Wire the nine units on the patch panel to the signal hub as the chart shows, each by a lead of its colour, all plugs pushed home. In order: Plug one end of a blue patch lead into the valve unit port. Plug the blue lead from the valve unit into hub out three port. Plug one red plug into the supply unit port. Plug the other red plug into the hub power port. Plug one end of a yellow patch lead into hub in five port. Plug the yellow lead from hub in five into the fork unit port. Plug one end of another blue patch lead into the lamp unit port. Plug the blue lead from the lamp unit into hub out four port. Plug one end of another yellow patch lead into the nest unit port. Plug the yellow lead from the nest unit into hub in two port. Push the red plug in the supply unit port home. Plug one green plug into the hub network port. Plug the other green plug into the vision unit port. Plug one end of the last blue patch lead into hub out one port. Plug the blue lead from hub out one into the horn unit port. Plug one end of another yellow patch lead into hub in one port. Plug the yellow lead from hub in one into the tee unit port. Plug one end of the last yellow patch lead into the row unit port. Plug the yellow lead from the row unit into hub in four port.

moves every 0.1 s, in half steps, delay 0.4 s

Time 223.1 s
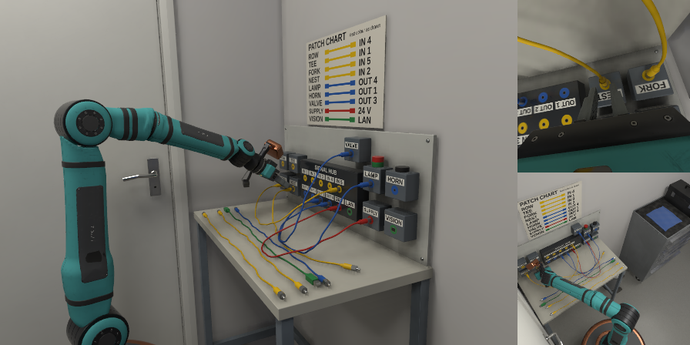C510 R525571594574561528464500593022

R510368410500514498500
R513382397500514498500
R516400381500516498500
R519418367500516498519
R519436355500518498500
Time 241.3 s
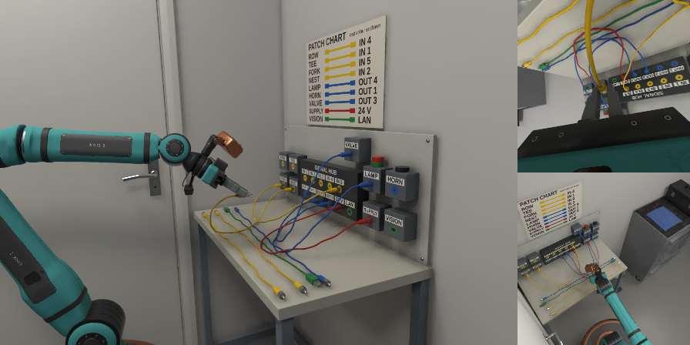C510 R489558506581558506492501600013

R589480635500478500500
R602488625502480500500
R610498618502482500500
R619506606502484502500
R622514594500484502500
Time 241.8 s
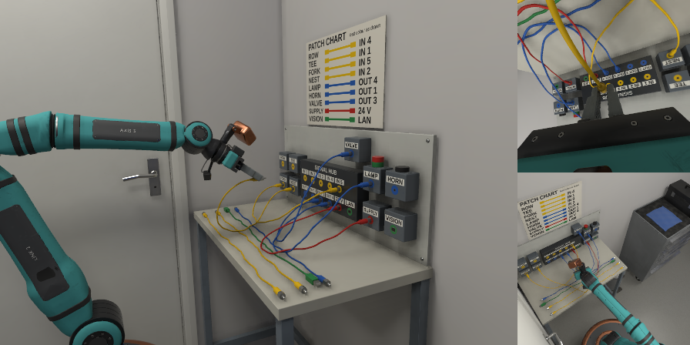C510 R502553532579558517478501598013

R612516576500486502500
R597516559500488500500
R574512542500492500500
R553508529500494500500
R531504518
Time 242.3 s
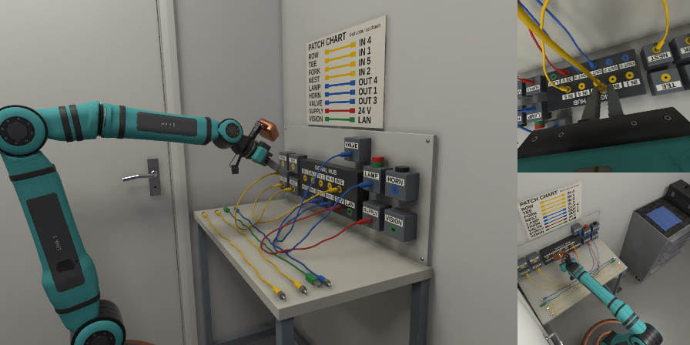C510 R523554552576560526468500595013

R519502511
hold
hold
hold
hold
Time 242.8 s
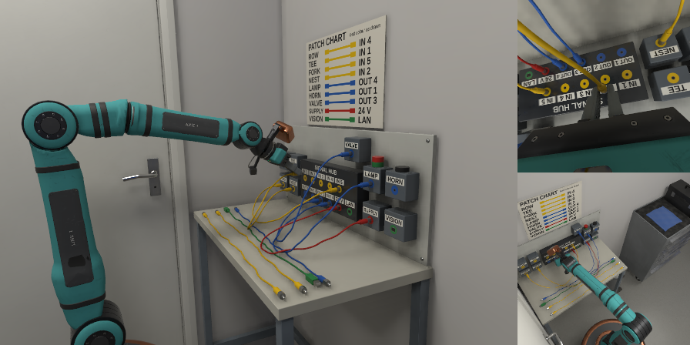C510 R534556559575560529464500593013

R498498500500498500500
R500500500
R508516504
R518532507500498502500
R525544511
